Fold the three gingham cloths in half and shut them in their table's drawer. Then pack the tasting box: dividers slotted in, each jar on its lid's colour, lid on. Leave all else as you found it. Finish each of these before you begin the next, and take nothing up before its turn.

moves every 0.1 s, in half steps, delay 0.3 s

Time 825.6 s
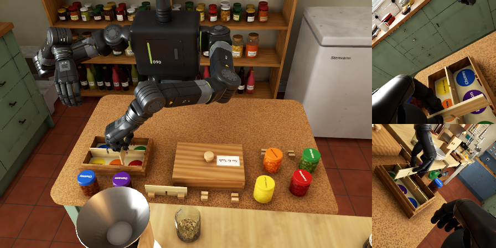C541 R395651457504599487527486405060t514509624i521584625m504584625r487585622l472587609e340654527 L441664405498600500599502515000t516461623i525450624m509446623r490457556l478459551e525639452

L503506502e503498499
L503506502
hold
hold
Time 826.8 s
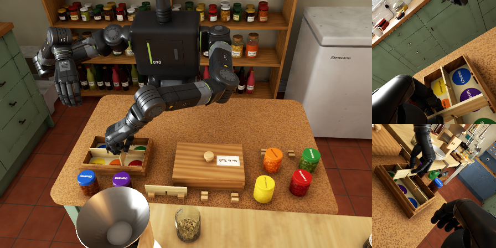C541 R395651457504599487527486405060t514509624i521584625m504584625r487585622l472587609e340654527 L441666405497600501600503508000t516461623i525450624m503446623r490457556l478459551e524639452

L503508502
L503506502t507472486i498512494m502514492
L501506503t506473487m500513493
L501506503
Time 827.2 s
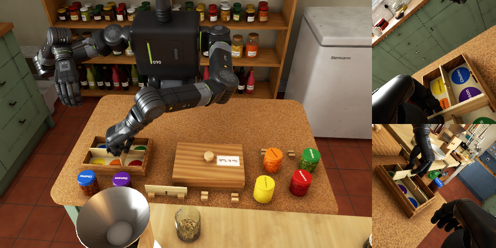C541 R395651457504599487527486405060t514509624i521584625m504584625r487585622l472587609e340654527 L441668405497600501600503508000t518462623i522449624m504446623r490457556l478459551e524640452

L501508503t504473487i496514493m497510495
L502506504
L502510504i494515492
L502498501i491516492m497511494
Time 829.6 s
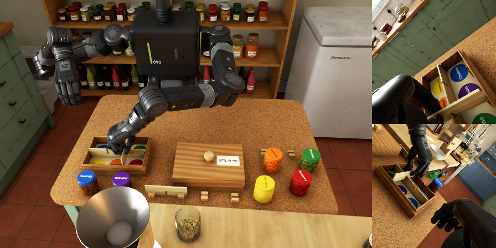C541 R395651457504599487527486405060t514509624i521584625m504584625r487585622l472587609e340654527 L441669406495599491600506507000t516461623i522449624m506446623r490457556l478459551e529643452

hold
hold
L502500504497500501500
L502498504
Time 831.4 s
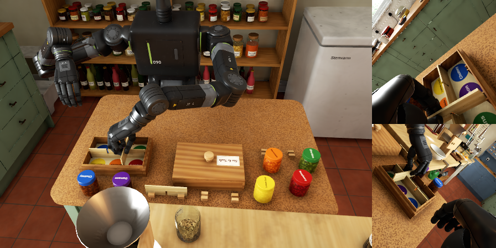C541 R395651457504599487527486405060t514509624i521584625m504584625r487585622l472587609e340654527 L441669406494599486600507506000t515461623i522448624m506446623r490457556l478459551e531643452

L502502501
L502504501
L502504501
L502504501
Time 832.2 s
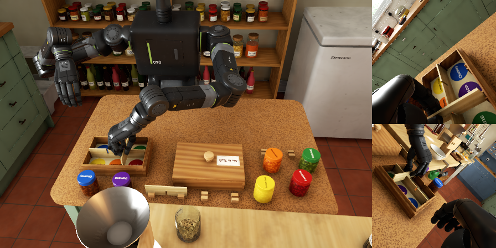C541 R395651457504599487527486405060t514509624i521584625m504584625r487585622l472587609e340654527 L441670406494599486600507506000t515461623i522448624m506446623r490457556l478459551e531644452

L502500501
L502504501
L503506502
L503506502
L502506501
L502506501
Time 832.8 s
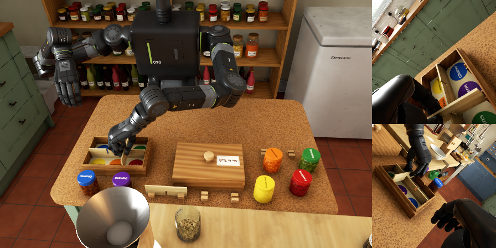C541 R395651457504599487527486405060t514509624i521584625m504584625r487585622l472587609e340654527 L441670406494599486600507506000t515461623i522448625m506446624r490457556l478459551e531644452

L502506501
L502506501
L502506501t501475488m499512493
L502506501
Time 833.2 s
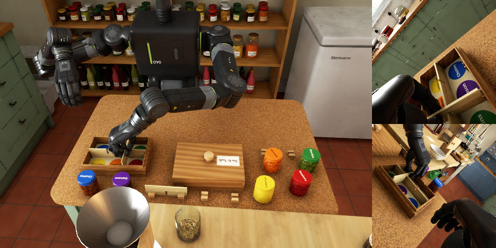C541 R395651457504599487527486405060t514509624i521584625m504584625r487585622l472587609e340654527 L441672406494599486600507506000t515461623i522448625m506446624r490457556l478459551e531645452

L502504501
L502502501
L502502501
L503502502
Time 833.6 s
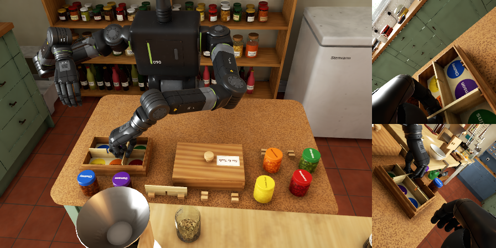C541 R395651457504599487527486405060t514509624i521584625m504584625r487585622l472587609e340654527 L441673406494599486600507506000t515461623i522448625m508446623r490457556l478459551e531646452

L503502502
L503504502
hold
L502506501
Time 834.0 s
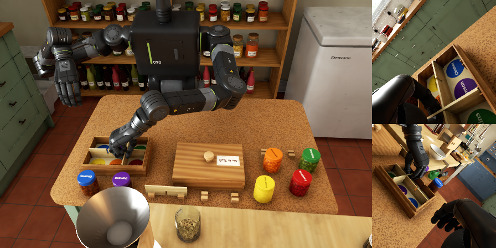C541 R395651457504599487527486405060t514509624i521584625m504584625r487585622l472587609e340654527 L441674406494599486600507506000t515461623i522448625m509446623r490457556l478459551e531646453

hold
hold
L502498501
hold
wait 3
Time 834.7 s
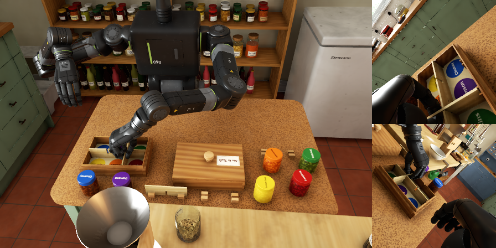C541 R395651457504599487527486405060t514509624i521584625m504584625r487585622l472587609e340654527 L441674406493599486600507506000t515461623i522448625m508447623r490457556l478459551e531646453

hold
Lt501487495i500506498m498506497
Lt501500500i500501500m500501500
Lt500501500i500499500m500499500
Lt500501500i500498500m501498500
Lt500501500i500498500m500498500
L503498502t500502500i500497500m500497500
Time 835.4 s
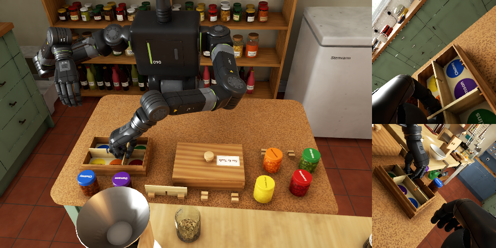C541 R395651457504599487527486405060t514509624i521584625m504584625r487585622l472587609e340654527 L441674406494599486600507506001t515463623i522448625m508446624r490457556l478459551e531646453

Lt500508500i500490500m500493500r500502503l500500502
Lt500507500m500493501r500503504l500501503
Li501493500m498495501r500502506l501502506
Lt500501501m498498501r500501505l500501504
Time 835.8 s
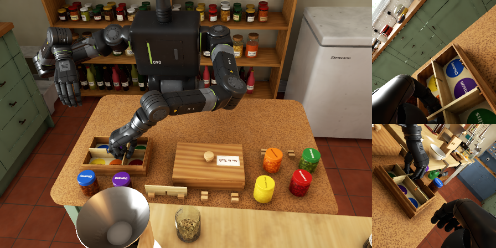C541 R395651457504599487527486405060t514509624i521584625m504584625r487585622l472587609e340654527 L441674406494599486600507506006t515464624i522445625m509443624r490457556l478459551e531646453

Lt500500501r500500504l500500503
Ll500500502
Lr500500502
Lr500500502l500500502
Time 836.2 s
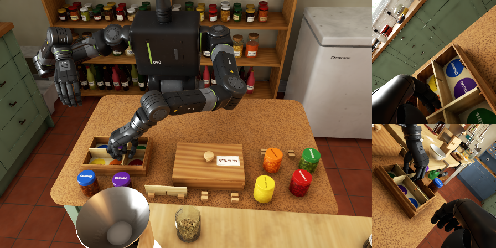C541 R395651457504599487527486405060t514509624i521584625m504584625r487585622l472587609e340654527 L441674406494599486600507506019t515471624i523436625m507436625r490460563l478460556e532647453

hold
L502496501l501500501
L502486501l501501501
L502472501
L503456502
L504446500500496500500
L513442491502486501500
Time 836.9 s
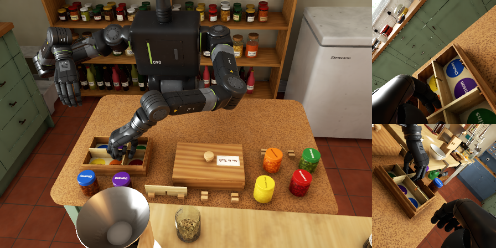C541 R395651457504599487527486405060t514509624i521584625m504584625r487585622l472587609e340654527 L441674406494599486600507506019t515470625i523436625m507436625r490460566l479460559e531646453

L520444479502472501500
L530458471504464500500
L531472470504460500500
L530488471504460500500
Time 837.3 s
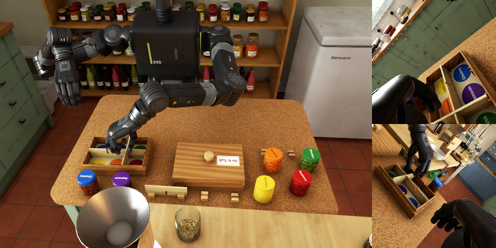C541 R395651457504599487527486405060t514509624i521584625m504584625r487585622l472587609e340654527 L442665405494599486599507509019t515470625i523436625m507436625r490460566l479461560e531642452

L527494472504462500500
L527498472504464500500
L529498473504464500500e509486501
L529498473504464500500e509484501
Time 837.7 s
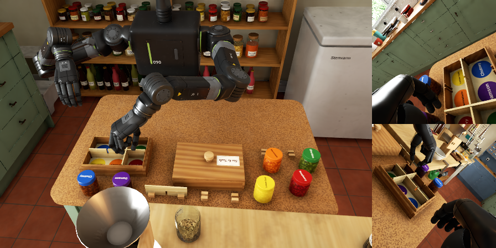C541 R395651457504599487527486405060t514509624i521584625m504584625r487585622l472587609e340654527 L447659400497599488594507534019t515470625i523436625m507436625r490460566l479461560e534637452

L528498475504464500500
L526500474504464500500
L527500472504464500500
L529498473504464500500
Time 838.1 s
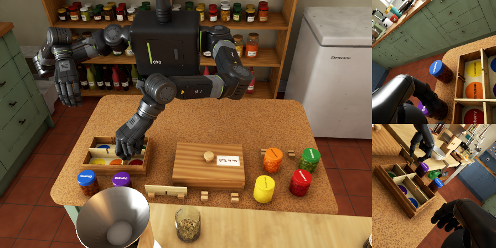C541 R395651457504599487527486405060t514509624i521584625m504584625r487585622l472587609e340654527 L452659394499600491583506555019t515470625i523436625m507436625r490460566l479461560e536635452

L529500473504464500500
L529498473503464499500
L527500472503464499500
L526500474504464500500
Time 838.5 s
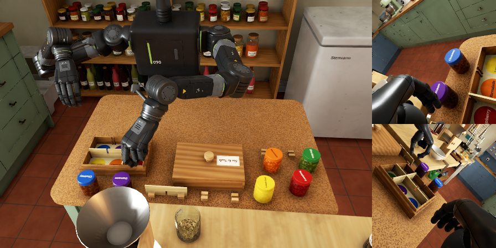C541 R395651457504599487527486405060t514509624i521584625m504584625r487585622l472587609e340654527 L457660389500600495568504574019t515470625i523436625m507436625r490460566l479461560e536634452

L528502475504462500500
L529502473504462500500
L529504473504464500500
L529512473504464500500
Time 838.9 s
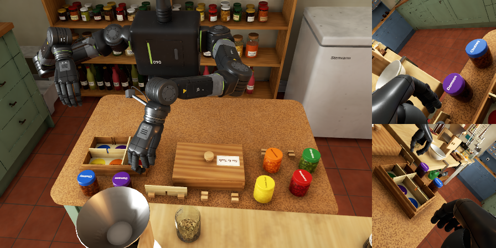C541 R395651457504599487527486405060t514509624i521584625m504584625r487585622l472587609e340654527 L462660383501600498548502588019t515470625i523436625m507436625r490460566l479461560e534632452

L528524475504466500500
L524530477503470499500
L517528485503478499500
L510518492
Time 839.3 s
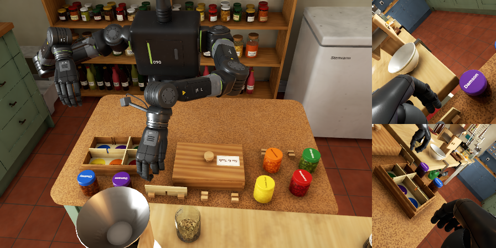C541 R395651457504599487527486405060t514509624i521584625m504584625r487585622l472587609e340654527 L467661378501600501526498597019t515470625i523436625m507436625r490460566l479461560e531631452

L506506499500496500500
hold
hold
hold
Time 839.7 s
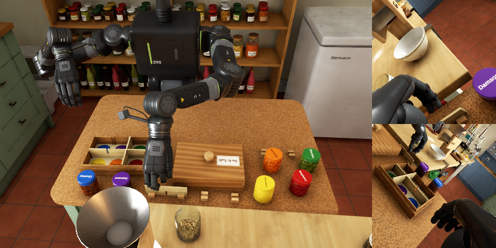C541 R395651457504599487527486405060t514509624i521584625m504584625r487585622l472587609e340654527 L470667375501600504510496599019t515470625i523436625m507436625r490460566l479461560e529633452

L503500502
L503504502e500496500
L503510502
L503510502
L501512503
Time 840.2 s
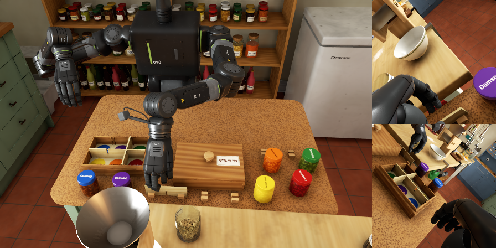C541 R395651457504599487527486405060t514509624i521584625m504584625r487585622l472587609e340654527 L470667375501600503510497599019t515470625i523436625m507436625r490460566l479461560e529633452

L502510501
L501510503
L503510502500498500500
L503512502
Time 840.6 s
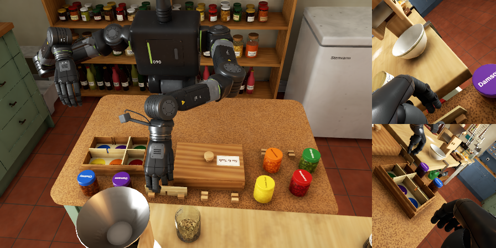C541 R395651457504599487527486405060t514509624i521584625m504584625r487585622l472587609e340654527 L471669375501600503510497599019t515470625i523436625m507436625r490460566l479461560e529633452

L503512502
L502512504
L503510502
L503510502
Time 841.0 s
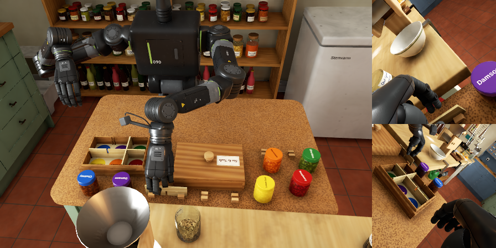C541 R395651457504599487527486405060t514509624i521584625m504584625r487585622l472587609e340654527 L471672375501600503509497599019t515470625i523436625m507436625r490460566l479461560e530635452

L503510502
L502508501
L502504501
hold
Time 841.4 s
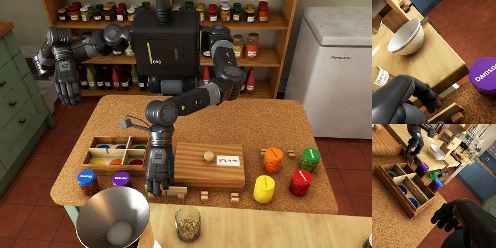C541 R395651457504599487527486405060t514509624i521584625m504584625r487585622l472587609e340654527 L471674375501600504509496599019t515470625i523436625m507436625r490460566l479461560e530636452

hold
hold
Lt500496500i501502501m499503501
Lt500494500i501504501m499504501
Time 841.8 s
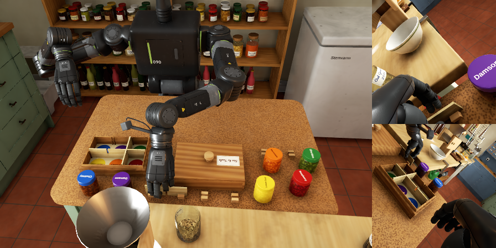C541 R395651457504599487527486405060t514509624i521584625m504584625r487585622l472587609e340654527 L471676375501600503509497600019t515470625i523436625m507436625r490460566l479461560e530637452

Li500505500m500505500
Lt500495500i500507500m500506500
Lt500495500i500507500m500506500
Lt500495500i500506500m500506500
Lt500495499i500506499m500506499
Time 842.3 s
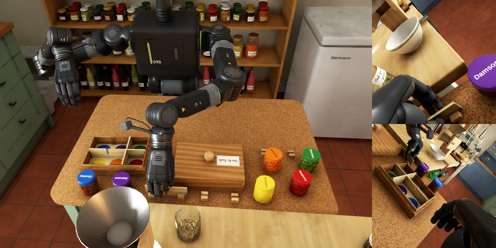C541 R395651457504599487527486405060t514509624i521584625m504584625r487585622l472587609e340654527 L471676375501600503509496599009t515465625i524440626m506441626r490460566l479461560e530637452

Lt501492497i499505498m500504498l500500499
Lt502481492i497510496m499508495r500500497l500500498
Lt504470485i496514493m499512492l501500497
Lt504470485i496515493m499513492r500500497
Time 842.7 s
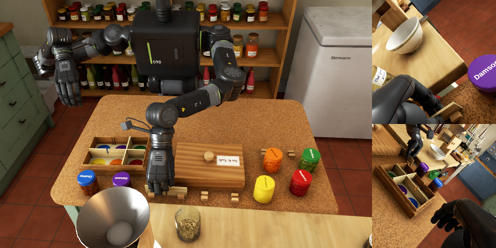C541 R395651457504599487527486405060t514509624i521584625m504584625r487585622l472587609e340654527 L471676375501600503509496599001t515462625i524446626m506446626r490460566l479461560e530637452

Li496516493m499514492r500500497l501499497
Lr500500497
Lr500500497l500500498
Lt505472486r500500497l500500498
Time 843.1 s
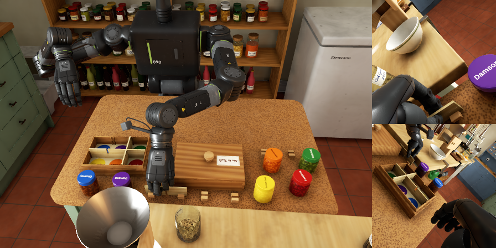C541 R395651457504599487527486405060t514509624i521584625m504584625r487585622l472587609e340654527 L471676374501600503509497600000t515460624i523447626m508447625r490460563l479461557e530637452

hold
L502492504r500499497l500499498
L502482504
L503466502
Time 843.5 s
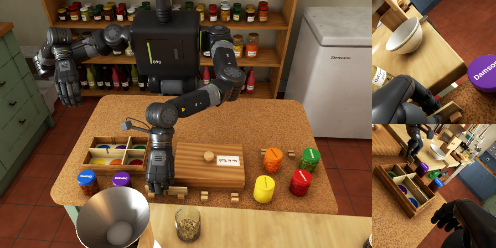C541 R395651457504599487527486405060t514509624i521584625m504584625r487585622l472587609e340654527 L471676375501600503509497599000t514460624i522447626m505446625r490460559l479460554e530637452

L502452501t505472486r499499499l500499499
L500444504
L497440508500504500500
L495442508500506500500r500498499
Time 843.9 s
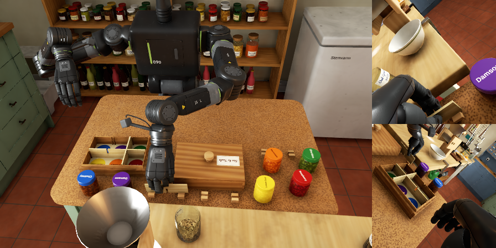C541 R395651457504599487527486405060t514509624i521584625m504584625r487585622l472587609e340654527 L471672375501600503509497599000t514460624i522446626m505447625r491459557l479459552e530636452

L494450510500508500500
L489462514500510500500
L486474519500514500500
L480482525500520500500e504490500
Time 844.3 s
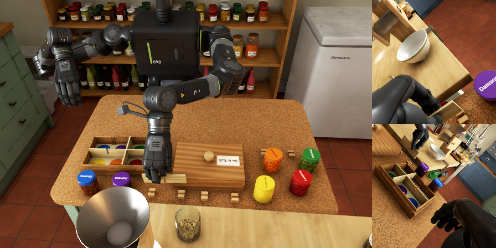C541 R395651457504599487527486405060t514509624i521584625m504584625r487585622l472587609e340654527 L470663375501600503511497599000t514460624i522446626m505447625r490458556l478459551e529631452

L474486531499528502500
L469488535499534502500
L465490537502536501500
L465492537502536501500
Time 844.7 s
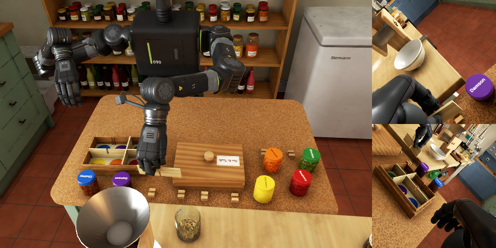C541 R395651457504599487527486405060t514509624i521584625m504584625r487585622l472587609e340654527 L466657379501600503522497597000t514459624i522446626m505447625r490457556l478459551e529628452

L465494537500536500500t504472486i498517492m500513493
L468496536500534500500
L469496535500534500500
L471498531500532500500t503471486i495514493
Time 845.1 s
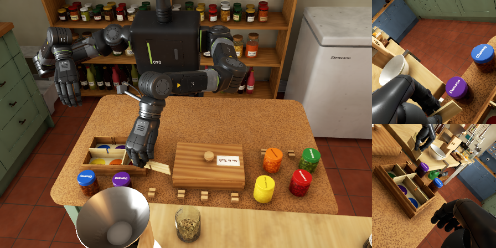C541 R395651457504599487527486405060t514509624i521584625m504584625r487585622l472587609e340654527 L459656386502600503544496590000t514459624i522446626m504447625r490457556l478459551e530628452

L471500531500532500500
L471498531501532503500
L471496531501534503500i496516493m504513493
L474498531502534501500
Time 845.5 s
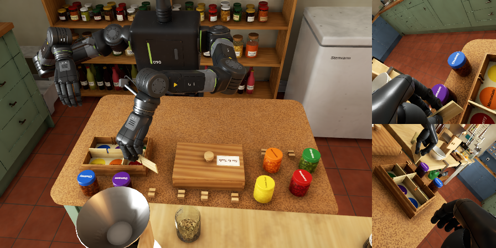C541 R395651457504599487527486405060t514509624i521584625m504584625r487585622l472587609e340654527 L453656392503600502563496578000t515460624i524447625m501447625r490457556l478459551e529630452

L474498531500534500500t502472487i498518492
L474498531500534500500t501473487i501520491
L471498531500532500500t499474487i502521490m503511494e483498501
L471500531500532500500
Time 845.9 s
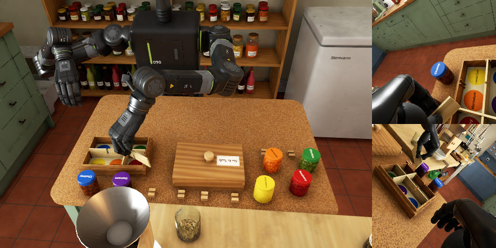C541 R395651457504599487527486405060t514509624i521584625m504584625r487585622l472587609e340654527 L448656397503600502577497564000t515459624i519445626m502448624r490457556l478459551e527632452

L471498531500532500500
L474498531499532502500t498473486i499519491
L473498532499530502500
L473500532502528501500
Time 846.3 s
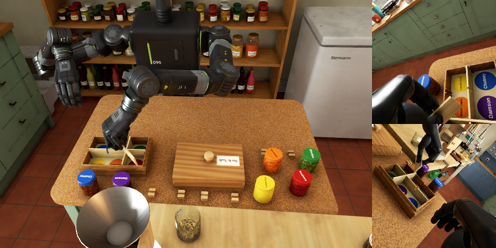C541 R395651457504599487527486405060t514509624i521584625m504584625r487585622l472587609e340655527 L441656403503600501590496544000t516459624i521446626m504448625r490457556l478459551e524632452

L470500533502528501500t497473487i498518492
L470502533500526500500
L470502533500524500500
L470508533500524500500i495514494m501515491
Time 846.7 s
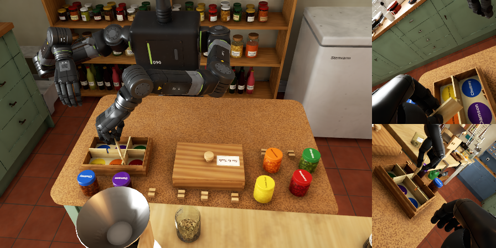C541 R395651457504599487527486405060t514509624i521584625m504584625r487585622l472587609e340655527 L436656408503600501597497525000t516459624i522446626m504447625r490457556l478459551e520633452

L469514535500522500500t499472486i495511495e475500506
L473518532500518500500e481498504
L480514525500514500500e486494503
L488508516t502472486i495512494e492498502
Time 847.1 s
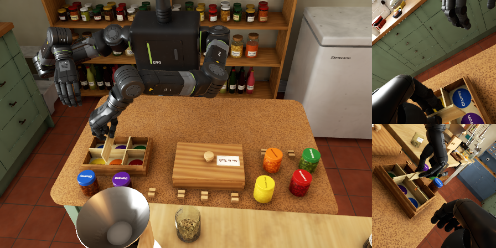C541 R395651457504599487527486405060t514509624i521584625m504584625r487585622l472587609e340655527 L429658414503600500600497509000t513460624i526449625m504445626r490457556l478459551e514634453

hold
L501498503
Lt504473487i498514494
hold
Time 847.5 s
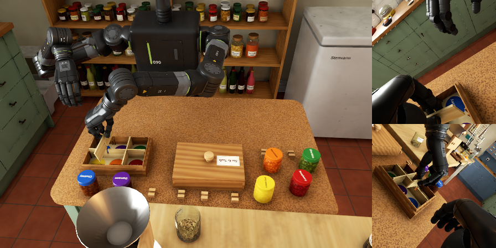C541 R395651457504599487527486405060t514509624i521584625m504584625r487585622l472587609e340655527 L425661418504600500600496501000t511459623i523448625m505445626r490457556l478459551e512633453

L503498502499500502500
Lt506473487
L505500503500498504500
L505500503497496508500
